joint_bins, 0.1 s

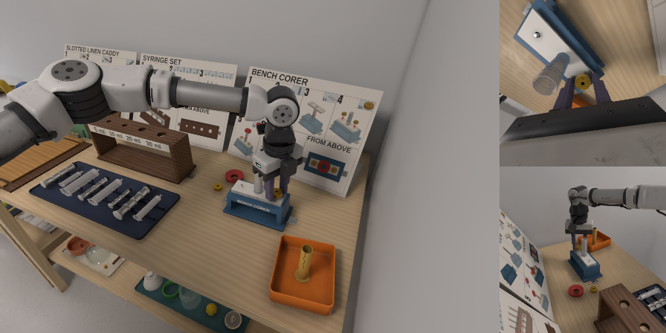R joints 4 104 107 68 71 80 -126, 747 -384 86, 0 -1 -100, 84 -54 1, 34. Torso joints 660. Base. Camera 272 -501 529, 74 29 -60, 36 -93 -1

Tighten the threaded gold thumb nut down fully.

128 130 131 130 125 125 92 49 128 128 128 128
